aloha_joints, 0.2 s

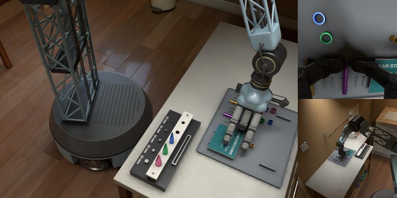R joints 30 71 -4 79 -5 29 86, 676 -441 10, -5 -11 -99, -39 -91 12, 14, tips 0 -20 158, 30 125 157, 0 17 160, -30 125 157. Torso joints 666. Base. Camera 406 -1126 881, -7 66 -75, 100 10 0
[0.531, 1.245, -0.075, 1.384, -0.090, 0.498, 1.501, 0.09, 0.000, -0.020, 0.158, 0.030, 0.125, 0.157, 0.000, 0.017, 0.160, -0.030, 0.125, 0.157, 0.666, 0.000, 0.000, 0.000]

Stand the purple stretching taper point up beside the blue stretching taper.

[0.530, 1.246, -0.076, 1.383, -0.090, 0.497, 1.502, 0.07, 0.000, -0.016, 0.158, 0.030, 0.126, 0.157, 0.000, 0.015, 0.161, -0.030, 0.126, 0.157, 0.666, 0.000, 0.000, 0.000]
